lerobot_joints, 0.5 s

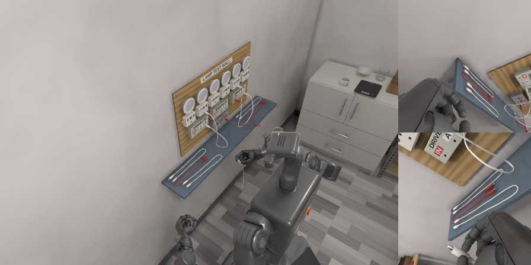R joints -29 43 19 129 103 -43 46, 323 -200 1010, 6 100 -6, 95 -8 -32, 1, tips 18 34 107, 19 55 109, 6 45 63, -10 43 56, -22 42 51. L joints -27 37 21 130 99 -49 48, 319 203 1009, 6 -100 -5, -94 -8 32, 0, tips 17 -37 106, 19 -57 108, 6 -43 74, -10 -40 66, -22 -39 59. Torso joints 331. Base. Camera -164 660 2149, 49 -55 -68, -78 -63 -5
{"right_j1.pos": -28.5, "right_j2.pos": 42.9, "right_j3.pos": 18.6, "right_j4.pos": 129.1, "right_j5.pos": 103.3, "right_j6.pos": -43.4, "right_j7.pos": 45.7, "right_grip.pos": 1, "right_thumb_x.pos": 17.7, "right_thumb_y.pos": 33.5, "right_thumb_z.pos": 107.3, "right_index_x.pos": 18.7, "right_index_y.pos": 54.7, "right_index_z.pos": 109.4, "right_middle_x.pos": 6.3, "right_middle_y.pos": 45.1, "right_middle_z.pos": 62.8, "right_ring_x.pos": -9.8, "right_ring_y.pos": 42.6, "right_ring_z.pos": 56.3, "right_little_x.pos": -21.9, "right_little_y.pos": 42.2, "right_little_z.pos": 51.3, "left_j1.pos": -27.3, "left_j2.pos": 37.3, "left_j3.pos": 20.6, "left_j4.pos": 130.0, "left_j5.pos": 99.4, "left_j6.pos": -48.8, "left_j7.pos": 47.8, "left_grip.pos": 0, "left_thumb_x.pos": 17.0, "left_thumb_y.pos": -37.1, "left_thumb_z.pos": 106.1, "left_index_x.pos": 18.9, "left_index_y.pos": -56.8, "left_index_z.pos": 108.0, "left_middle_x.pos": 6.3, "left_middle_y.pos": -43.5, "left_middle_z.pos": 74.2, "left_ring_x.pos": -10.0, "left_ring_y.pos": -40.1, "left_ring_z.pos": 66.3, "left_little_x.pos": -21.6, "left_little_y.pos": -38.6, "left_little_z.pos": 59.3, "t1.pos": 331.2, "forward.pos": 0.0, "left.pos": 0.0, "turn_left.pos": 0.0}

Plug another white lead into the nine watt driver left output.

{"right_j1.pos": -28.5, "right_j2.pos": 43.0, "right_j3.pos": 18.4, "right_j4.pos": 129.3, "right_j5.pos": 103.0, "right_j6.pos": -43.2, "right_j7.pos": 45.9, "right_grip.pos": 0, "right_thumb_x.pos": 18.5, "right_thumb_y.pos": 44.6, "right_thumb_z.pos": 101.1, "right_index_x.pos": 20.5, "right_index_y.pos": 43.1, "right_index_z.pos": 102.4, "right_middle_x.pos": 6.3, "right_middle_y.pos": 45.2, "right_middle_z.pos": 62.9, "right_ring_x.pos": -9.9, "right_ring_y.pos": 42.8, "right_ring_z.pos": 56.1, "right_little_x.pos": -21.5, "right_little_y.pos": 42.3, "right_little_z.pos": 51.2, "left_j1.pos": -27.3, "left_j2.pos": 37.3, "left_j3.pos": 20.7, "left_j4.pos": 129.9, "left_j5.pos": 99.7, "left_j6.pos": -48.9, "left_j7.pos": 47.7, "left_grip.pos": 0, "left_thumb_x.pos": 17.0, "left_thumb_y.pos": -37.1, "left_thumb_z.pos": 106.1, "left_index_x.pos": 18.3, "left_index_y.pos": -56.4, "left_index_z.pos": 107.3, "left_middle_x.pos": 6.7, "left_middle_y.pos": -43.6, "left_middle_z.pos": 74.0, "left_ring_x.pos": -10.1, "left_ring_y.pos": -40.2, "left_ring_z.pos": 66.6, "left_little_x.pos": -21.4, "left_little_y.pos": -38.6, "left_little_z.pos": 59.2, "t1.pos": 331.2, "forward.pos": 0.3, "left.pos": 4.1, "turn_left.pos": 0.0}
